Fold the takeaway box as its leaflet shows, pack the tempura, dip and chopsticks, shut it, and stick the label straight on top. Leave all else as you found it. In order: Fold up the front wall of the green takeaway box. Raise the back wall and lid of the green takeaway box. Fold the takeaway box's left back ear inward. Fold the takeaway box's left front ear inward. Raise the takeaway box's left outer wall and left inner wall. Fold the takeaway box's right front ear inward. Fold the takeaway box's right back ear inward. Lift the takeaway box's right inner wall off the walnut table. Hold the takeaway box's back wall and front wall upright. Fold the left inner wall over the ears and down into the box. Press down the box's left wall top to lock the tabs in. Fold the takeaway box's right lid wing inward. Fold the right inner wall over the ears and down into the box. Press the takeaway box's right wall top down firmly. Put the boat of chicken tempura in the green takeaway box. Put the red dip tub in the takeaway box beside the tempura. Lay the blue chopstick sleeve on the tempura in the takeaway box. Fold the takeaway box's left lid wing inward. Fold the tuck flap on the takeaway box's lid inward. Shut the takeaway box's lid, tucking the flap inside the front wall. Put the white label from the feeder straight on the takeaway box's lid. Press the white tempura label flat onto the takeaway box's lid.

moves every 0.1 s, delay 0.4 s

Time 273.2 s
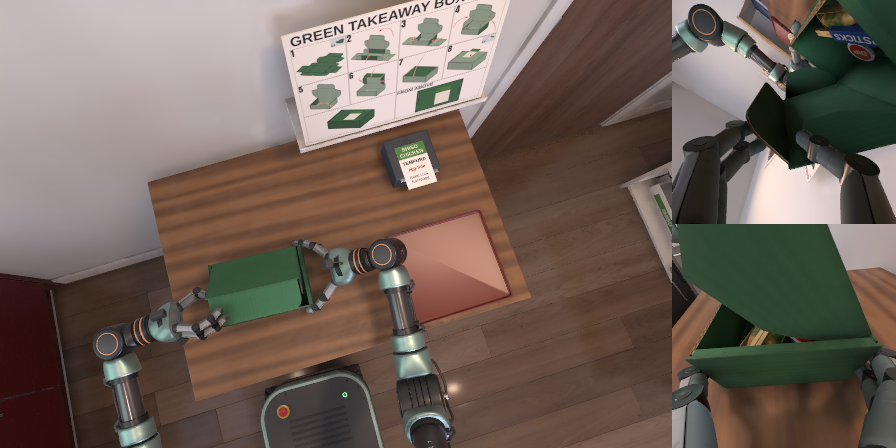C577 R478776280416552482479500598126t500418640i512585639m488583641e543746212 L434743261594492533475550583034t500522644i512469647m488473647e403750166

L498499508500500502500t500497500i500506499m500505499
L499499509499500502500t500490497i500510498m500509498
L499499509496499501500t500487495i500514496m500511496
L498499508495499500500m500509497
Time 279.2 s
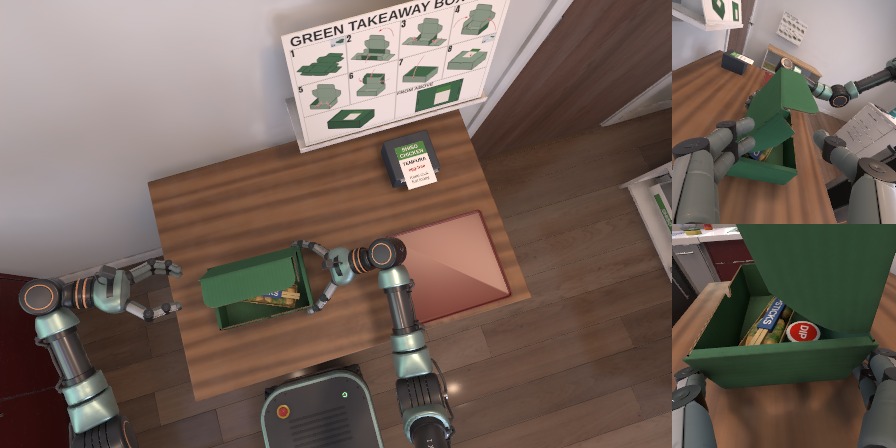C577 R478776280416552481478500598126t500416639i512583639m488581642e543746212 L413734269595530508520458411064t500541645i512460647m488460647e389729192

L523498503493496496500
L524498504495497497500
L526498505497498498500
L527499506
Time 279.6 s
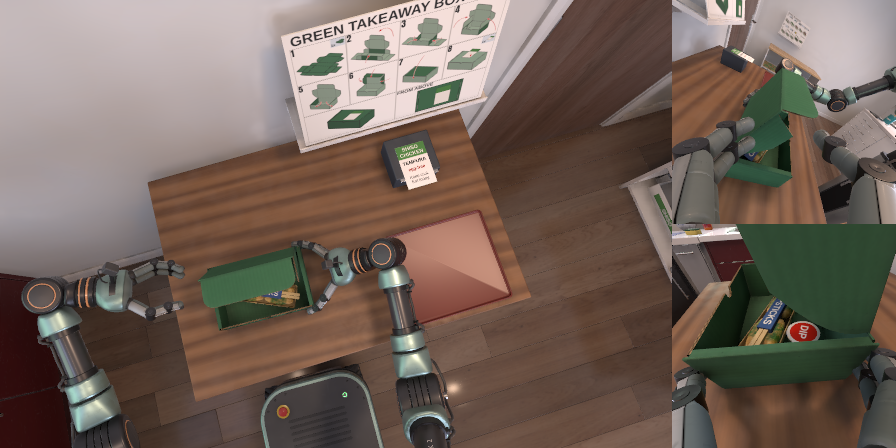C577 R478776279416552481478500598126t500416639i512583639m488581642e543746212 L416733270596528508521453414064t500541645i512460647m488460647e390729192

L528499506
L527500505501500501500
Rt500515507i500497502 L519502498506501503500t500496500i500503500m500503500
L510505490511501506500t500497500
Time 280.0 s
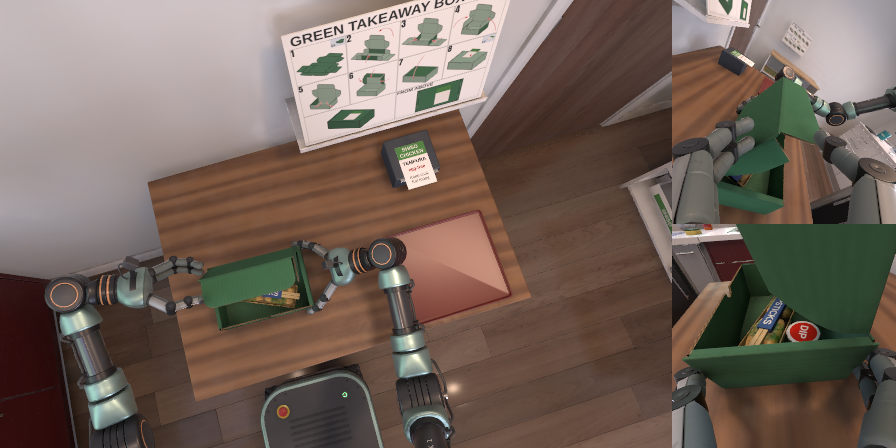C577 R478776280416552481478500598126t500416639i512583639m488581642e543746212 L426733272596525510522446419065t500542645i512459647m488460647e396732192

L505507486513501507500t500496500
L504507486513501507500t500493499i500506499m500506499
L503507487514502507500t500489498i500508499m500508499
L503507487514502507500m500508499
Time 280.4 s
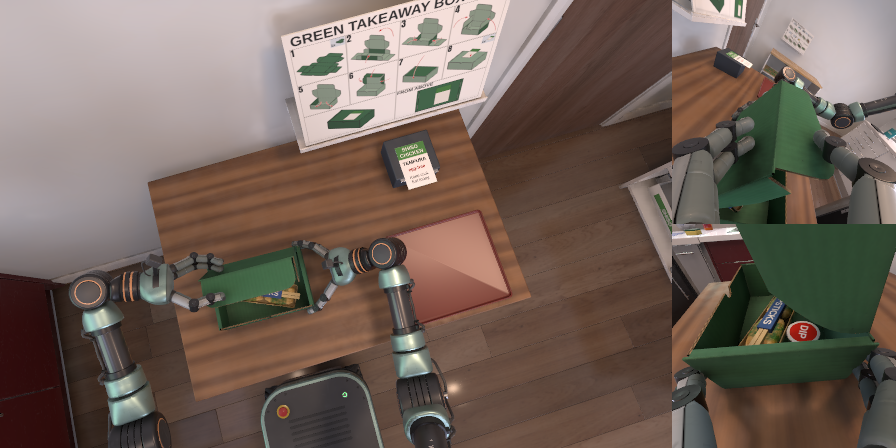C577 R478776280416551481478500598126t500416639i512584639m488581642e543746212 L436734273596528511523452416063t500540646i512460647m488460647e403735193

L503508488513501507500t500495499i500502500m500504500
L503508489513500506500t500495500i500504500m500507500
L502508490513500506500t500497500i500502500m500506500
L502509490514500506500t500498501m500505500
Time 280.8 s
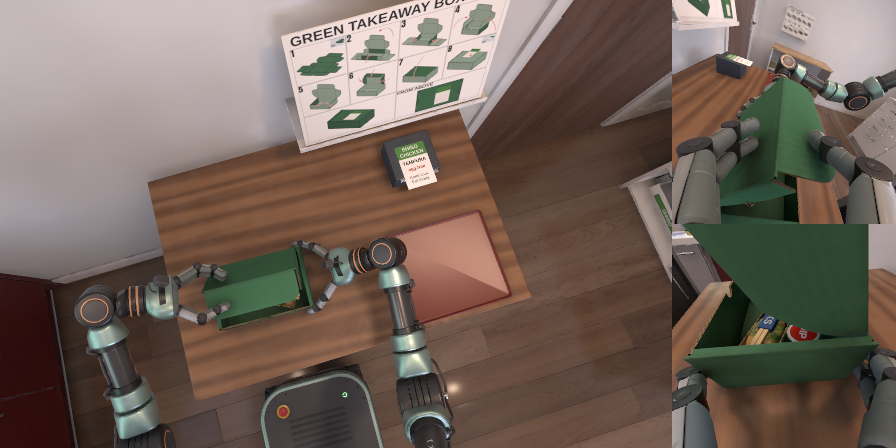C577 R478776279416551481478500597126t500417640i512584639m488581642e543746212 L437737268592535515526473407051t500534645i512467646m488464646e405740186

L503509491514500505500t500500501i500499501m500503500
L502509492514500505500t500503501i500497501m500499500
L502510492514500505500t500504500i500495501m500498500
L502510493513500504500t500504500m500497500
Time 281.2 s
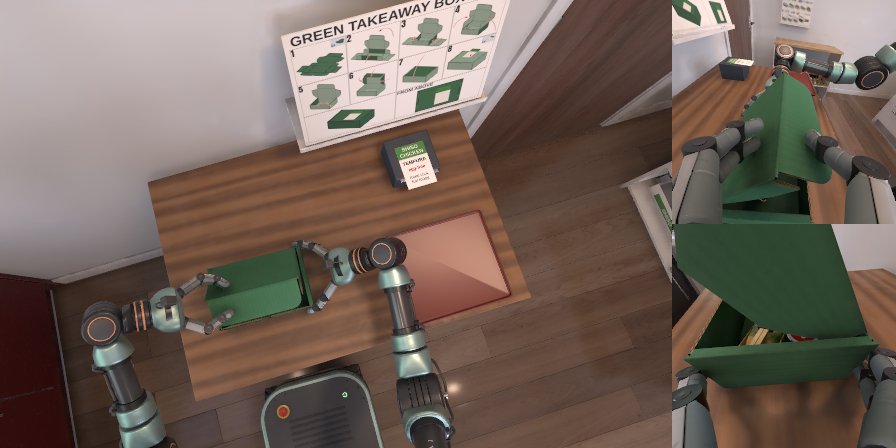C577 R478776279416551481478500597126t500417640i512584639m488581642e543746212 L438741264589540523527494404046t500531645i512470646m488467647e406745179

L502506495508500503500t500504500
L501501498503500501500
hold
hold
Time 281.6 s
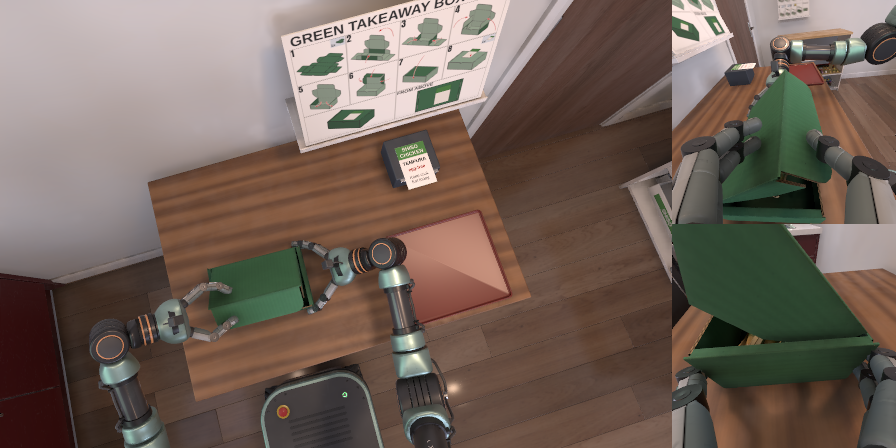C577 R478776279416551481478500597126t500417640i512584639m488581642e543746212 L439745260586541531527517405050t500534645i512467647m488467647e407749171

L500503498505501501500i500501500m500501500
Ri500497501 L500507497509502503500t500496500i500503500m500503500
L500509497513501503500t500491499i500507499m500506499
L500509498515501503500m500506499
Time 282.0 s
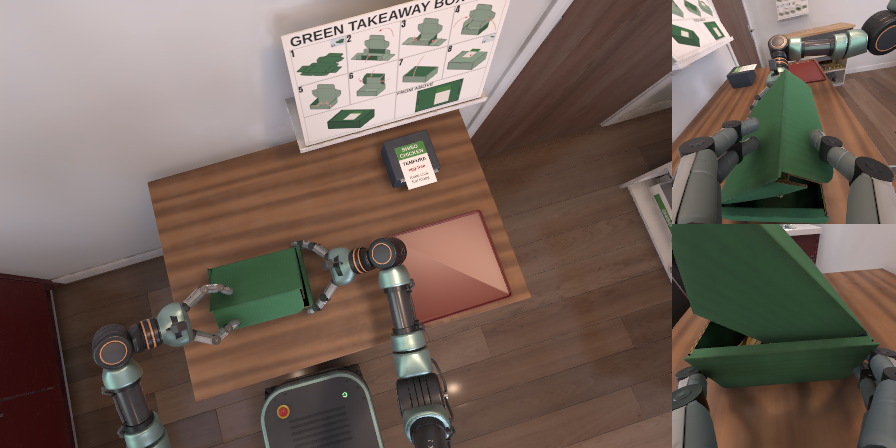C577 R478776280416551481478500598126t500417640i512584639m488581642e543746212 L440746260585541533526522406054t500537645i512465647m488465647e408750168

L500508498516501504500t500489498i500508499m500508499
L500508498516500503500t500491498i500506499m500507499
L501510496515500502500t500494498i500504499m500505499
L501511495514501502500t500493499i500505499m500508499
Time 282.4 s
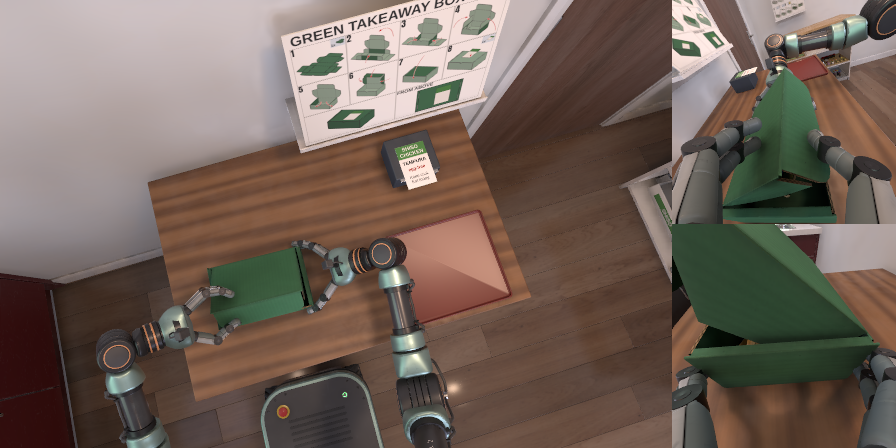C577 R478776279416551481478500598126t500417640i512584639m488581642e543746212 L440749259584538537524536410047t500533645i512469646m488469646e408751165

L500510496512501502500t500496500i500502500m500506500
L500510496510501502500t500499501i500500501m500504500
L501511496508501501500t500501501i500498501m500503500
L501510496507501501500i500497501m500502500
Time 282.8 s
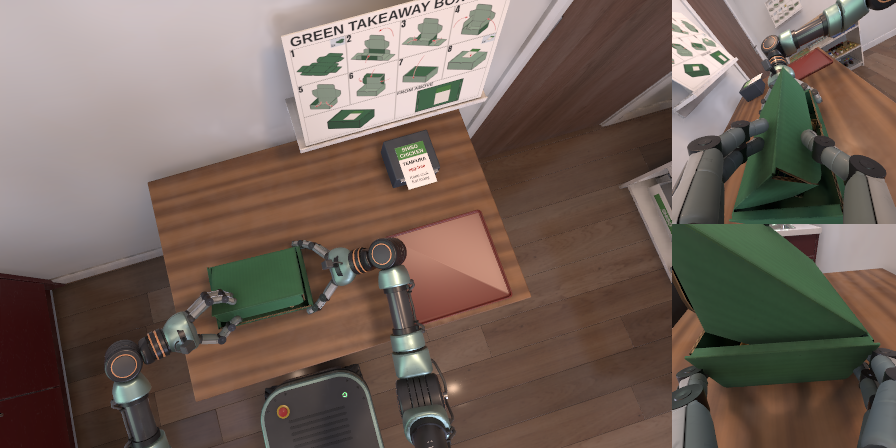C577 R478776279416552481478500598126t500417640i512585639m488581642e543746212 L440753258583533545521556420036t500527644i512476645m488471646e410753158

L501506497505500501500m500501500
Lt500500499
Li500498500
L500499500t500501500m500501500
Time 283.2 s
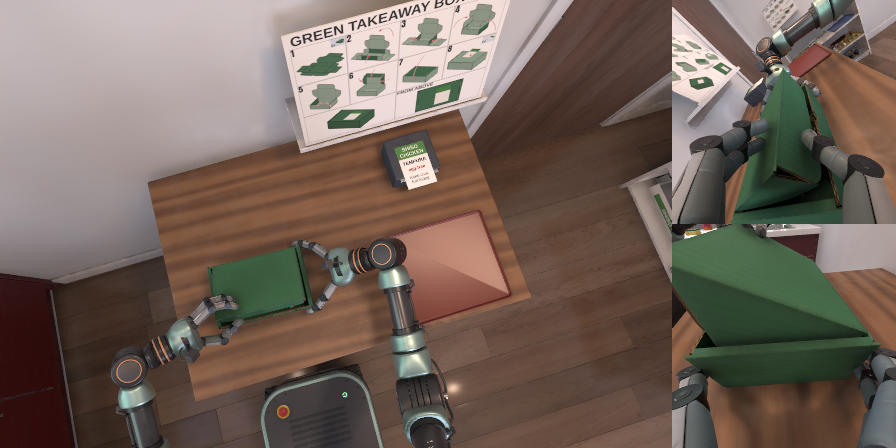C577 R478776280416552481478500598126t500417640i512585639m488582642e543746212 L440757257583528548518567428037t500528645i512476646m488472646e410754153

hold
L500499499499500500500
L502499497494498502500m500501500
L503499494489495503500m500499500
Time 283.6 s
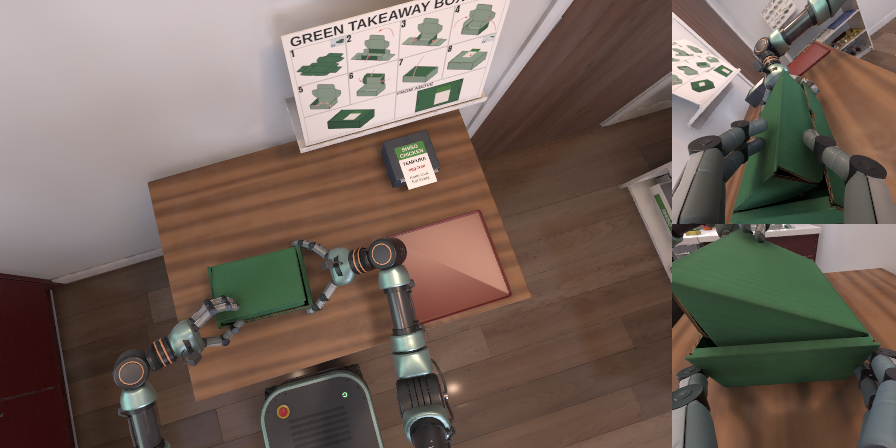C577 R478776280416552481478500598126t500417640i512585639m488582642e543746212 L440758256583527549518570430039t500529645i512474646m488472646e411754151

L504500492485495502500t500502500i500498500m500498500
L504501491483497500500t500500499i500499500m500501500
L504502491482499498500t500502499i500498500m500502499
L504502491481499497500t500504500i500496500m500500499
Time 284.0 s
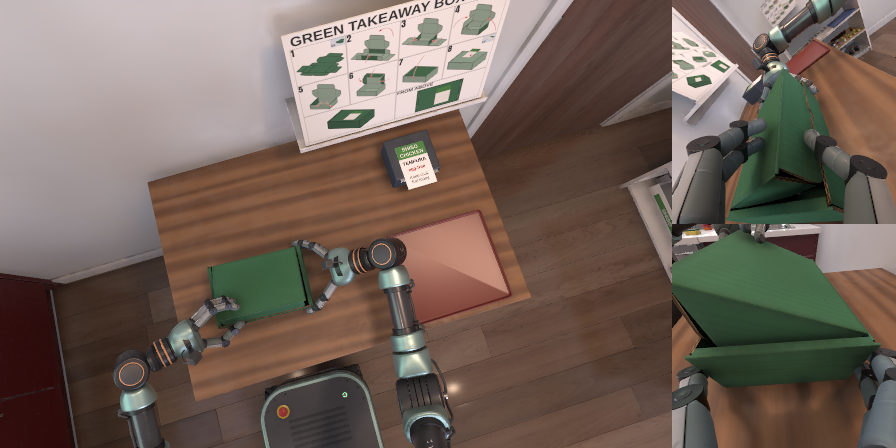C577 R478776280416552481478500598126t500417640i512585639m488582642e543746212 L440758256582531549519565427041t500530645i512473646m488471647e411754151

L504503491482499496500t500509500i500489500m500494499
L504503492484500496500t500505500i500493500m500499499
L503504494486500497500t500506500i500491500m500497499
L501503496489500498500t500504501
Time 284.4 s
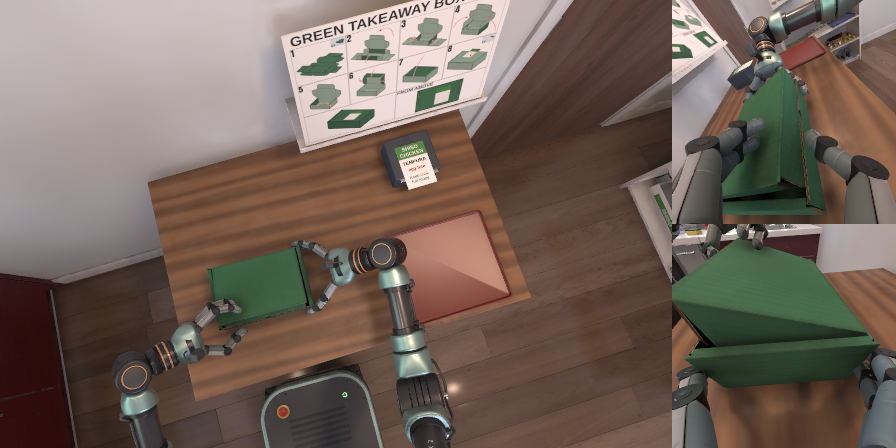C577 R478776279416552481478500597126t500417640i512585639m488582642e543746212 L442759252580542543522545413046t500531645i512472646m488465647e413755152

L500501498494501499500
Lm500502500
Lm500503501
Lm500504501
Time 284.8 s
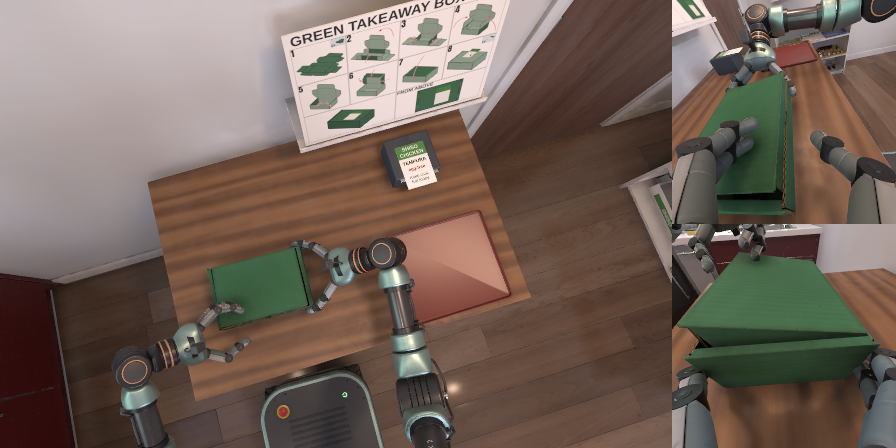C577 R478776279416552481478500597126t500417640i512585639m488582642e543746213 L443761250582547533525523406061t500538645i512463646m488458646e414754155

hold
L501501499m500505501
L501502499m500505500
Lm500506500
L501502499
Lm500506500
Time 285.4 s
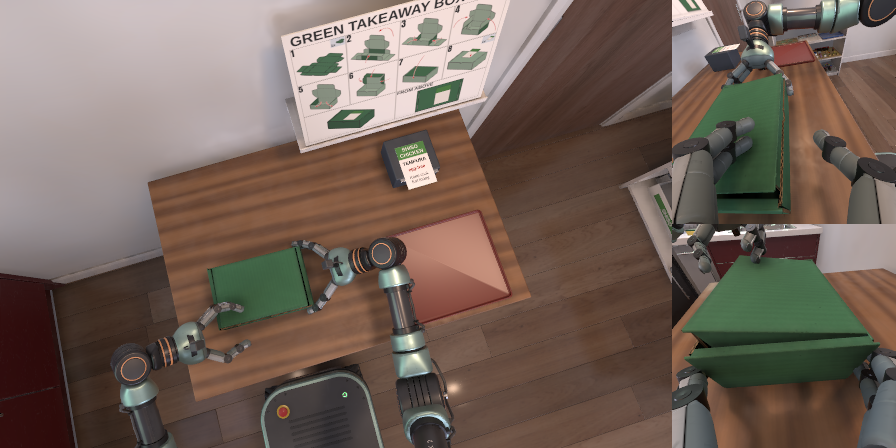C577 R478776279416551481478500597126t500417640i512585639m488582642e543746213 L443761249582548531524520405066t500541646i512460646m488457647e413754157

L500502499
Lm500506500
L501502499m500506500
Lm500507499
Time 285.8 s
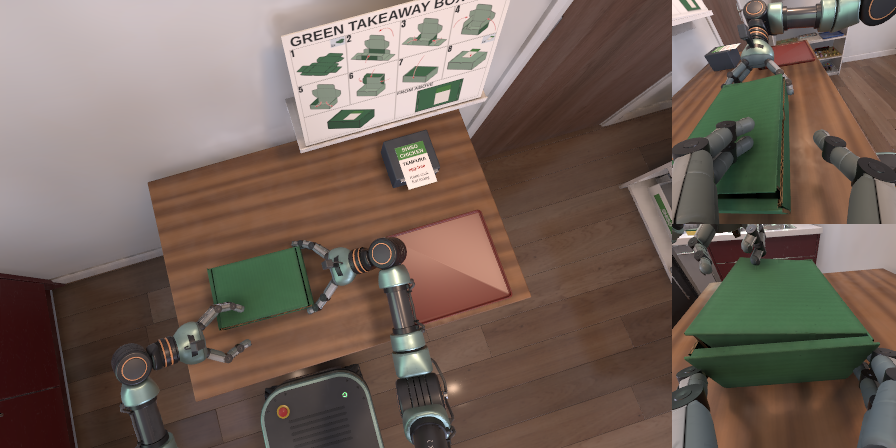C577 R478776279416552481478500597126t500417640i512585639m488582642e543746213 L443762249582548531524520405065t500541646i512460646m488458647e414754156

Rt500513505i500496502 L501502498
hold
hold
hold
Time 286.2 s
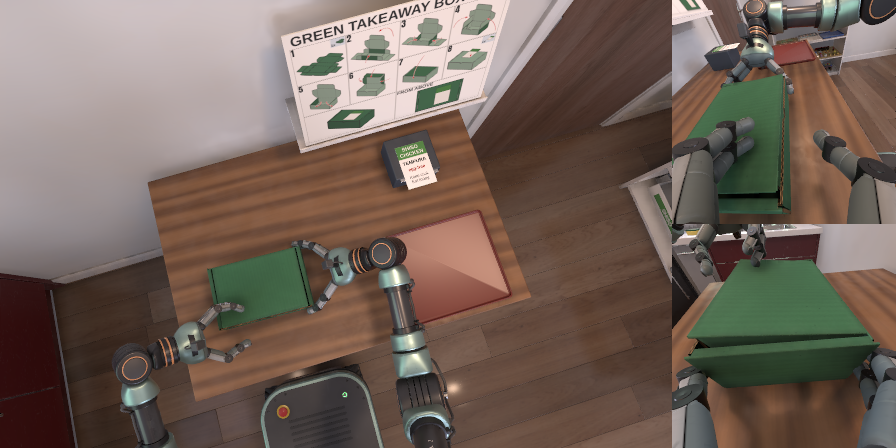C577 R478776279416551481478500597126t500417640i512585639m488582642e543746213 L443762250582548531524520405065t500541646i512460646m488459647e414754156

hold
L500502499
L500503499
L500504498m500506500
L500504498m500506500
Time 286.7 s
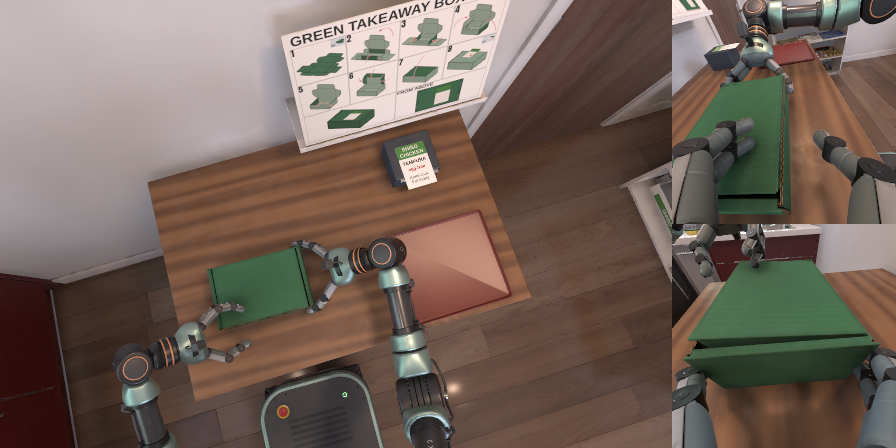C577 R478776279416551481478500598126t500417640i512584639m488581642e543746212 L443763250582548531524520405064t500541646i512460646m488460646e414754156

L500504498
L500504498
hold
L500502499m500507500
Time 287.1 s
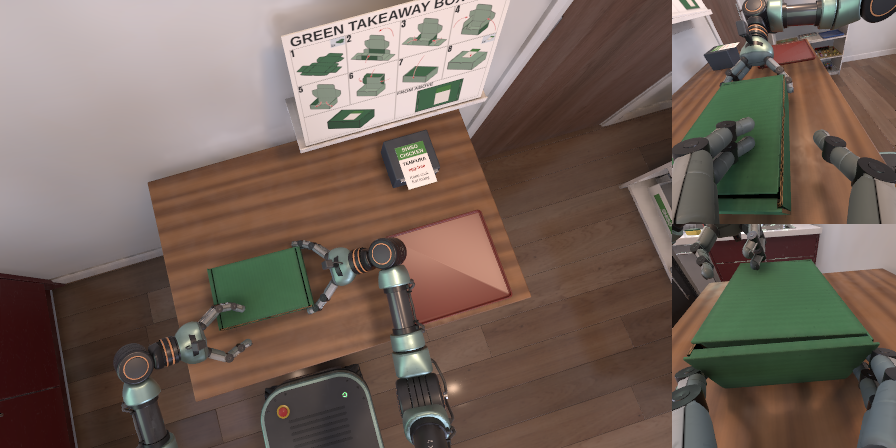C577 R478776279416551481478500598126t500417640i512584639m488581642e543746212 L443764250582547531524520405064t500541646i512460646m488460646e414754156

hold
hold
Rt500510505i500497502m500485506 L501494498
Rt500503502i500499501m500495503 L498486498498499500500t500496500i500504501m500508500
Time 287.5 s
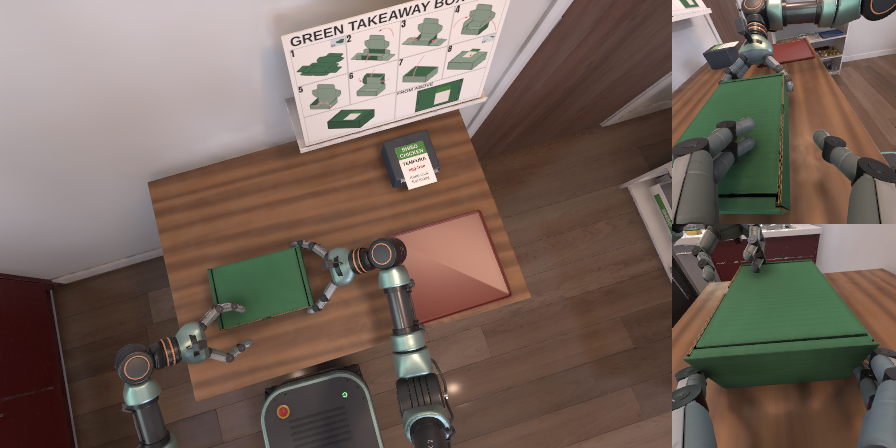C577 R478776279416551481478500598126t500417640i512584639m488581642e543746212 L443765249582547531524520405064t500541646i512460646m488460647e414754156

Rt500499499i500501499m500501499 L487480501494496499500t500488500i500512501m500511500
R502498500t500498498i500502498m500502498 L475478503490494499500t500488500i500512500m500512500
R510496502499499499500t500497497i500504497m500503497 L468478504488493499500t500488500i500512500m500512500
R520493505499498499500t500496497i500505497m500504497 L464480504489493500500t500487500i500513500m500512500
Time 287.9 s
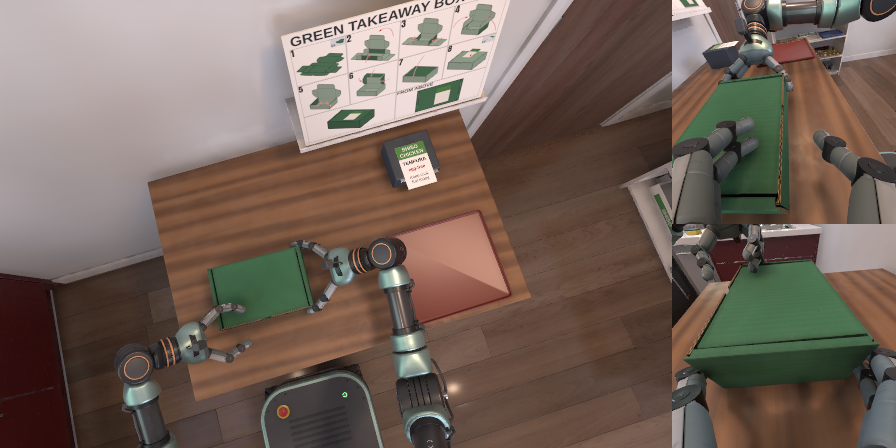C577 R478776279416551481478500598126t500417639i512584639m488581642e543746212 L443763249582548531524519405062t500541646i512460646m488465647e414754156

R527488507t500493496i500507497m500510494 L461485504492494501500t500487500i500513500m500511500
R530483507499500500500t500493496m500509494 L457488505495494501500t500488500i500513500m500506500
R530476509500502500500i500504498 L453490506498495501500t500494500i500507500m500505500
R527470512502503502500t500497498 L455492506499496502500t500498499i500502499m500502499
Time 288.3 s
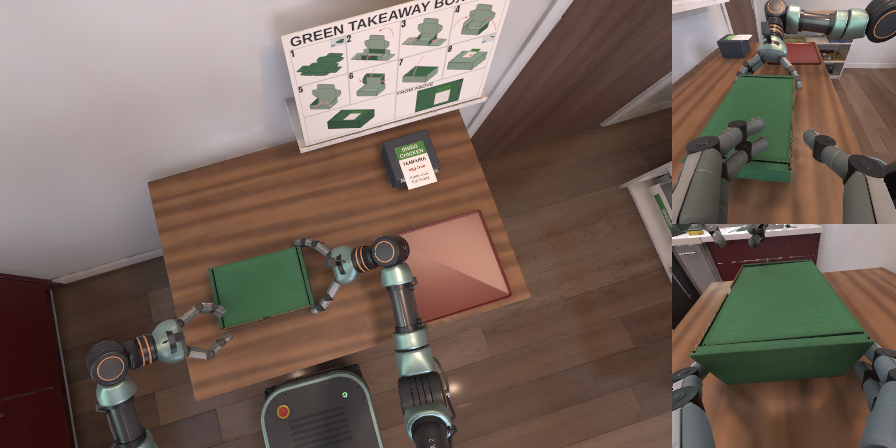C577 R481775280417552480477501597126t500414637i512587637m488584640e544746213 L432755251580552531533505406036t500528646i512473647m488477647e404751159

R522466515504505505500m500502499 L472496503500497501500t500494497i500504498m500506498
R518466516505506506500 L490498501t500498500i500502500m500501500
R511477510504505504500t500499499
L502499499500500501500
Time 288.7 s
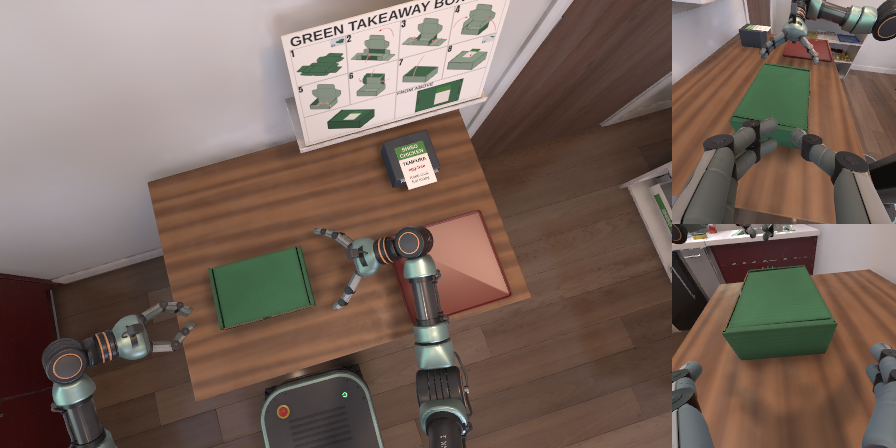C577 R493767285417552481478501598126t500407633i512593634m488593634e553743217 L413750254576555533540499409013t500516646i512485647m488486647e387744160

R500499499500500501500
hold
hold
hold
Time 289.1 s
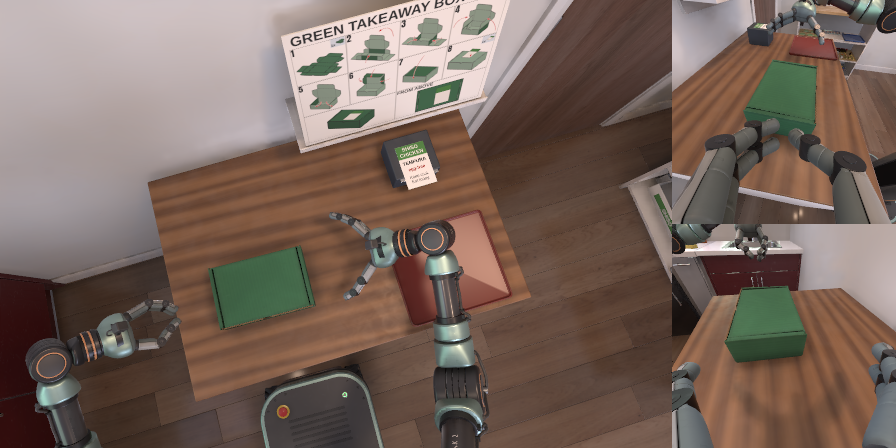C577 R500756290413548490485494599126t500405632i512594634m488595633e562739218 L408749255576556535542499409009t500514645i512487647m488488647e382741161

Rt500503503i500498502m500497503
Rt500509508i500491507m500491507
Rt500515511i500484510m500484510
Rt500517511i500482511m500482511
hold
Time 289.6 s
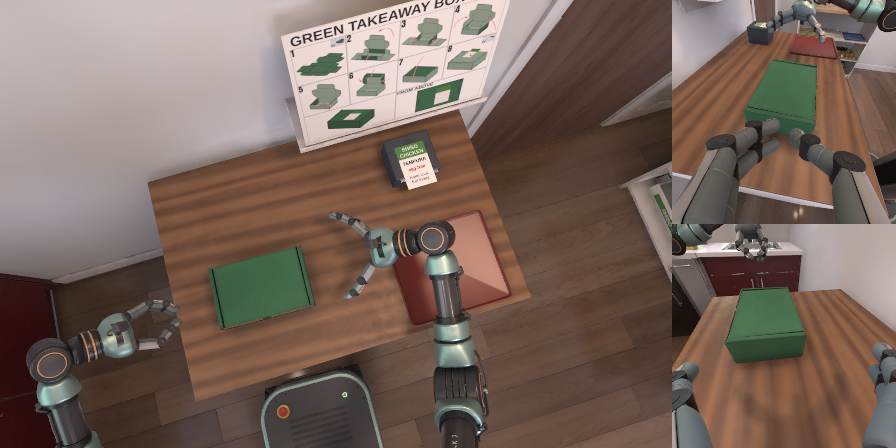C577 R499756290412547489485494599126t500405632i512594634m488594634e562739218 L408749255575556535542499409010t500514646i512487647m488487647e382741161

hold
hold
hold
R502497503508499501500t500505500i500495500m500495500
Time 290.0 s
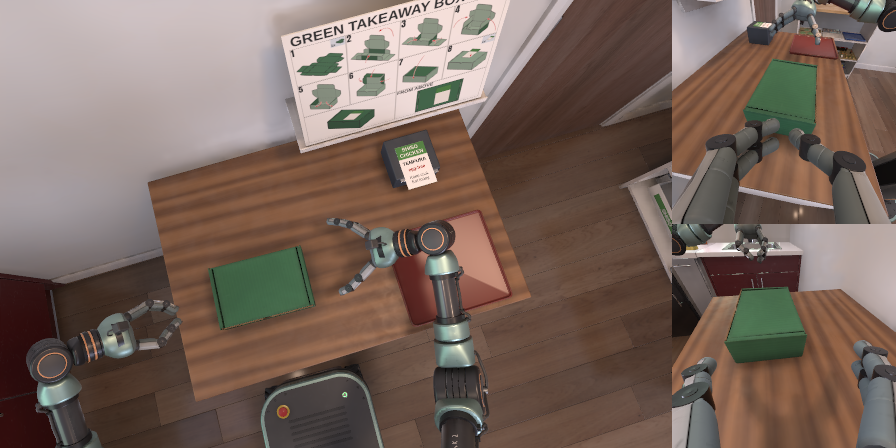C577 R499756290412547489485494599126t500420643i512579644m488579644e562739218 L408749255575556535542499409010t500514646i512487647m488487647e382741161

R503495507515498501500t500512500i500488500m500488500
R504494509518498501500t500512500i500488500m500488500
R504494509518498502500t500510500i500489500m500489500
R503495509519497502500t500507500i500489500m500489500
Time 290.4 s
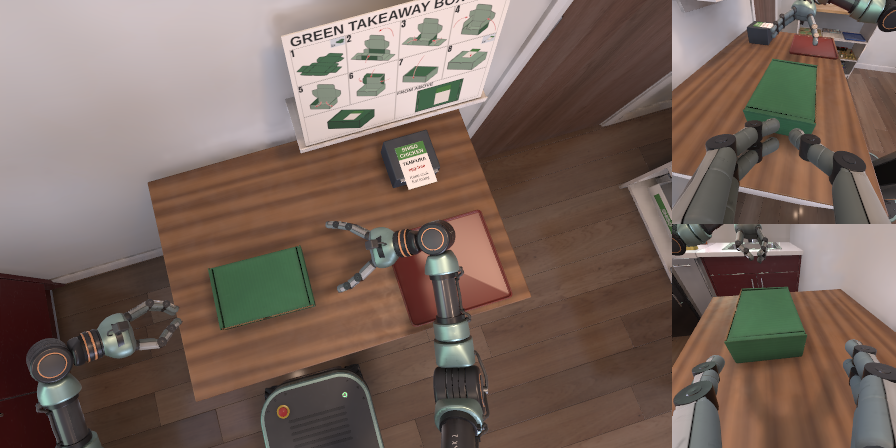C577 R499756290412547490485493599126t500425645i512574647m488574647e562739218 L408749255575556535542499409010t500514646i512487647m488487647e382741161

R503495509519497502500t500506500i500489500m500489500
R503494508519498502500t500506500i500489500m500489500
R503494508518498502500t500506500i500489500m500489500
R504495509518497501500t500507500i500489500m500489500
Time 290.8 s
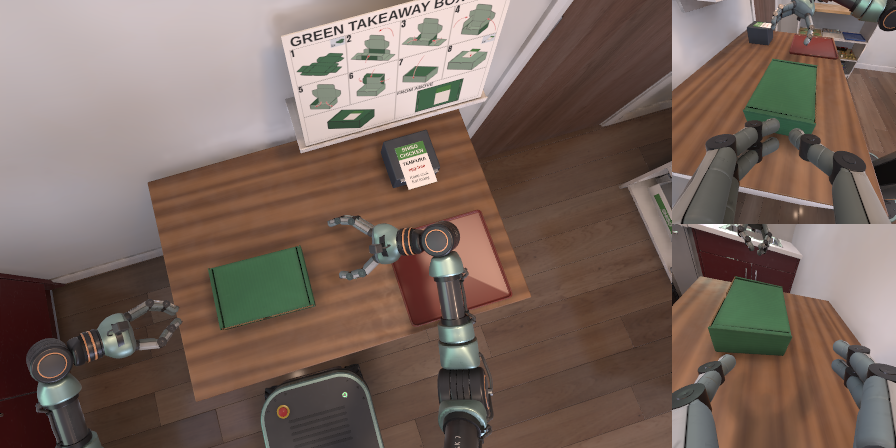C577 R501754295411547499482467593105t500438646i512560647m488560647e564739217 L408749255575556535542499409010t500514646i512487647m488487647e382741161

R504495509519497501500t500508500i500489500m500489500
R503495509519498502500t500509500i500488500m500489500
R503495508519498502500t500509500i500488500m500488500
R503495508518498502500t500509500i500489500m500489500
